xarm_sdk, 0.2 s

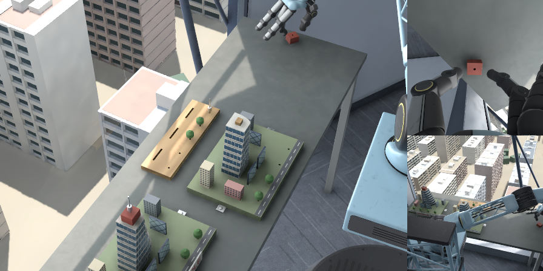R 575 -650 58, 3 4 -100, 67 74 5, 50, tips 0 -38 176, 30 125 157, 0 35 178, -30 125 157. Base. Camera 99 1195 1466, 28 -63 -72, -91 -41 0
arm.set_servo_cartesian([575.1, -649.6, 57.5, 177.4, -0.4, 137.8])
arm.set_gripper_position(279)
arm.move_thumb(0.0, -38.0, 176.4)
arm.move_index(30.3, 124.8, 157.0)
arm.move_middle(0.0, 35.2, 178.1)
arm.move_ring(-30.3, 124.6, 157.1)
base.move(0.0, 0.0, 0.0)

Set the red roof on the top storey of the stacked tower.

arm.set_servo_cartesian([576.0, -649.4, 56.2, 177.4, -0.4, 138.8])
arm.move_thumb(0.0, -37.9, 176.4)
arm.move_index(30.3, 125.0, 157.4)
arm.move_middle(0.0, 35.1, 178.2)
arm.move_ring(-30.3, 124.6, 156.9)
